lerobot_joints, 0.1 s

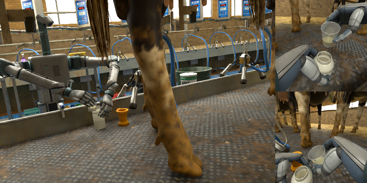R joints 102 26 56 92 -4 17 -32, 627 93 325, 10 68 -72, 95 16 28, 47, tips 15 14 122, 21 76 123, 4 76 123, -13 73 120, -27 72 108. L joints 86 61 69 96 -52 -21 14, 580 144 234, -10 -63 -77, -99 16 -1, 66, tips 16 -7 122, 22 -90 123, 4 -87 123, -12 -83 120, -28 -100 99. Torso joints 727. Camera 1968 -396 664, -84 51 -21, 53 84 -9
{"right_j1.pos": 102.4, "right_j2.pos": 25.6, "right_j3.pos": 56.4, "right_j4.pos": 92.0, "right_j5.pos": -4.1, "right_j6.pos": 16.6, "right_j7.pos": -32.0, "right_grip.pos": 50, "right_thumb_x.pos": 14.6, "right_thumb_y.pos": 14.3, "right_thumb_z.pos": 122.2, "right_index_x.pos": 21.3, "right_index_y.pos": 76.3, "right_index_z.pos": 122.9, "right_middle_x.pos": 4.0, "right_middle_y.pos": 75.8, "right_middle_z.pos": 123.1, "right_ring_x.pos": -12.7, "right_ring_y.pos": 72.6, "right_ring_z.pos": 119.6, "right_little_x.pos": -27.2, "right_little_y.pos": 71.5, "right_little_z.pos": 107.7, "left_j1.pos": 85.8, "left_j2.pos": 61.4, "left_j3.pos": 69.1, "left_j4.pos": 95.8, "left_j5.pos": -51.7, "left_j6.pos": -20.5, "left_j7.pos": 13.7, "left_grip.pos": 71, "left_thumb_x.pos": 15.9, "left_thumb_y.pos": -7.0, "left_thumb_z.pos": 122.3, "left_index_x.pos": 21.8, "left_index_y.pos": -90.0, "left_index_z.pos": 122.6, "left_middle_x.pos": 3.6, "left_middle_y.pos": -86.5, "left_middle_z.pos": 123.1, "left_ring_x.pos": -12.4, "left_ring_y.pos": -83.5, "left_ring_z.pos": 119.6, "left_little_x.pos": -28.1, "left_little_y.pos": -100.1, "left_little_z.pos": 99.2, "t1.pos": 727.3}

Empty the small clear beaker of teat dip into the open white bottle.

{"right_j1.pos": 103.8, "right_j2.pos": 23.7, "right_j3.pos": 54.3, "right_j4.pos": 93.8, "right_j5.pos": -7.9, "right_j6.pos": 23.5, "right_j7.pos": -35.8, "right_grip.pos": 34, "right_thumb_x.pos": 14.4, "right_thumb_y.pos": 29.2, "right_thumb_z.pos": 119.3, "right_index_x.pos": 21.1, "right_index_y.pos": 67.2, "right_index_z.pos": 122.0, "right_middle_x.pos": 4.1, "right_middle_y.pos": 69.9, "right_middle_z.pos": 121.9, "right_ring_x.pos": -12.3, "right_ring_y.pos": 69.6, "right_ring_z.pos": 118.8, "right_little_x.pos": -27.1, "right_little_y.pos": 71.6, "right_little_z.pos": 107.7, "left_j1.pos": 85.5, "left_j2.pos": 61.5, "left_j3.pos": 69.3, "left_j4.pos": 95.7, "left_j5.pos": -51.5, "left_j6.pos": -20.5, "left_j7.pos": 13.3, "left_grip.pos": 55, "left_thumb_x.pos": 17.8, "left_thumb_y.pos": -22.1, "left_thumb_z.pos": 121.2, "left_index_x.pos": 21.3, "left_index_y.pos": -84.5, "left_index_z.pos": 123.6, "left_middle_x.pos": 3.8, "left_middle_y.pos": -81.6, "left_middle_z.pos": 122.7, "left_ring_x.pos": -12.3, "left_ring_y.pos": -83.4, "left_ring_z.pos": 119.5, "left_little_x.pos": -28.0, "left_little_y.pos": -100.3, "left_little_z.pos": 99.7, "t1.pos": 727.4}
